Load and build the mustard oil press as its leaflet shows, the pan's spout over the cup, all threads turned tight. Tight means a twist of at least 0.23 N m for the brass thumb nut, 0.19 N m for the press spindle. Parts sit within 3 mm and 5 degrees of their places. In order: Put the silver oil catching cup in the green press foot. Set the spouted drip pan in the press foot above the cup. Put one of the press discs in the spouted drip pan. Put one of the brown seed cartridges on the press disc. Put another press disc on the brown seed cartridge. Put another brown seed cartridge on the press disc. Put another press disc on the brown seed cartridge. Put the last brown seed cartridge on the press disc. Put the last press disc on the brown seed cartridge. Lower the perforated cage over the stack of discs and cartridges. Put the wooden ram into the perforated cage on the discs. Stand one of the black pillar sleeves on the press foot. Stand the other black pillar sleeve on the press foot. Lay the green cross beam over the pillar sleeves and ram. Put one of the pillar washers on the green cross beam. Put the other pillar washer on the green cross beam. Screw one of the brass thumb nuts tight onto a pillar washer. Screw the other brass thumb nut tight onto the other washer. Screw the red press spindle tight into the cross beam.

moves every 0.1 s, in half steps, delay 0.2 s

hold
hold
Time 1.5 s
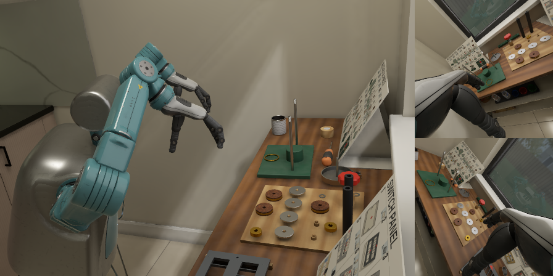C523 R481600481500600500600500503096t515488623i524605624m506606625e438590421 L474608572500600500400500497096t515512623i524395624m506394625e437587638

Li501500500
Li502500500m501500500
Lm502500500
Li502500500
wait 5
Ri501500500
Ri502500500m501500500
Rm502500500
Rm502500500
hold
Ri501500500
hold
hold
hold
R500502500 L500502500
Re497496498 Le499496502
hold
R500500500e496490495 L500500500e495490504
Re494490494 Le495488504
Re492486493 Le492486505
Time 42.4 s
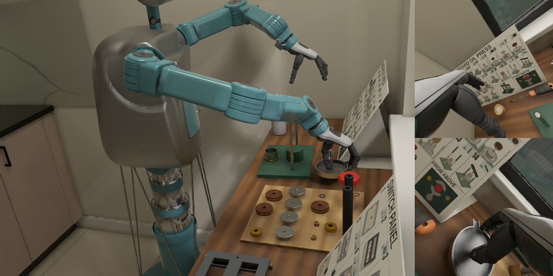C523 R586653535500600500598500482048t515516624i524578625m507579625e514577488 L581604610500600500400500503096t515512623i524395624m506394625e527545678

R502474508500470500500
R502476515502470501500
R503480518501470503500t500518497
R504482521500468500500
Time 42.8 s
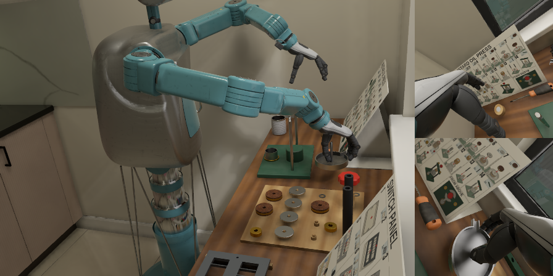C523 R586647536501600500600499502048t515516624i524578625m507579625e514573486 L581604610500600500400500503096t515512623i524395624m506394625e527545678

R504486524500466500500
R503488525500464500500
R503492530500462500500
R504494535500462500500
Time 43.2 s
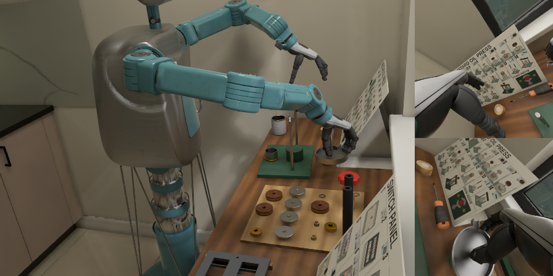C523 R587644540500600500597500525048t515516624i524578625m507579625e514571486 L581604610500600500400500503096t515512623i524395624m506394625e527545678

R504494540500462500500
R504494540500462500500e512498526
R499496539500462500500e512504526
R495496539500462500500e510510525
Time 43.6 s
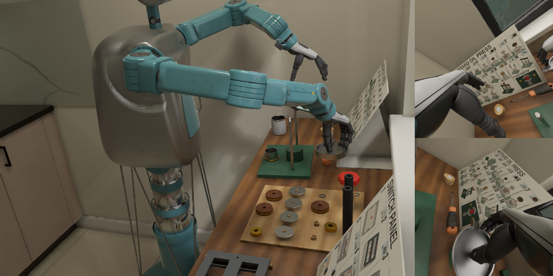C523 R588642547500600500586500550048t515516624i524578625m507579625e516570489 L581604610500600500400500503096t515512623i524395624m506394625e527545678

R489498538500462500500
R484496535500462500500
R480496532500462500500
R480496530500462500500
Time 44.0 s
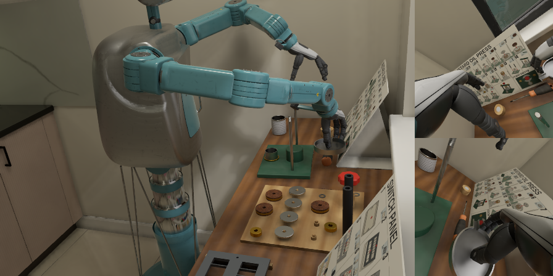C523 R587642555500600500570500572048t515516624i524578625m507579625e518572494 L581604610500600500400500503096t515512623i524395624m506394625e527545678

R480498525500462500500
R479498523500462500500
R477496523500462500500
R472496523500462500500
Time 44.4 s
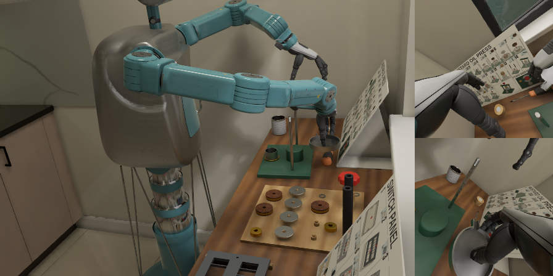C523 R583642562500600501545499589048t515516624i524578625m507579625e518577498 L581604610500600500400500503096t515512623i524395624m506394625e527545678

R471496520499462502500
R470498519499462502500
R469498521500462500500e506500518
R467498520500462500500e506498518
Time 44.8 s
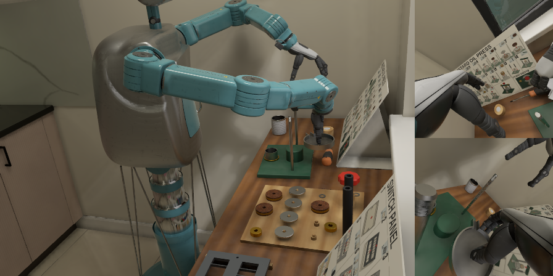C523 R577641567500600501519500598048t515516624i524578625m507579625e519579502 L581604610500600500400500503096t515512623i524395624m506394625e527545678

R465496519500462500500
R466498517500462500500
R470498515500462500500
R475498515499462502500
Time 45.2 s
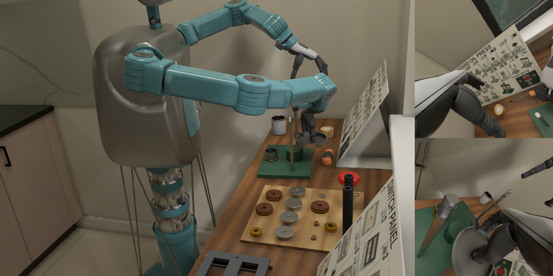C523 R571641570500600501495499600048t515516624i524578625m507579625e520579505 L581604610500600500400500503096t515512623i524395624m506394625e527545678

R476500513497462501500
R477500514498462499500
R477500512500462500500
R473502514500464500500
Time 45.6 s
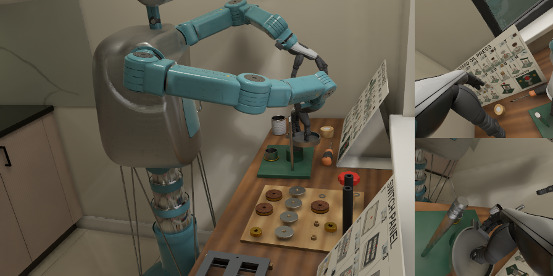C523 R565641574500600500464500593048t515516624i524578625m507579625e521580512 L581604610500600500400500503096t515512623i524395624m506394625e527545678

R469506516500464500500
R468514518498468499500
R472520516497474501500e499502525
R480520509499482502500e500502523
